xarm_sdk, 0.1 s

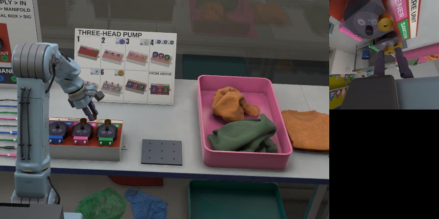R 461 -107 149, -11 -43 -90, 97 -26 1, 23. Camera -809 -322 1177, 79 -3 -61, 1 -100 5
arm.set_servo_cartesian([461.3, -107.2, 149.3, 179.6, 26.3, 74.8])
arm.set_gripper_position(276)

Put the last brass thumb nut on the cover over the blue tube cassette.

arm.set_servo_cartesian([467.2, -41.0, 148.3, 179.8, 26.1, 74.9])
arm.set_gripper_position(5)
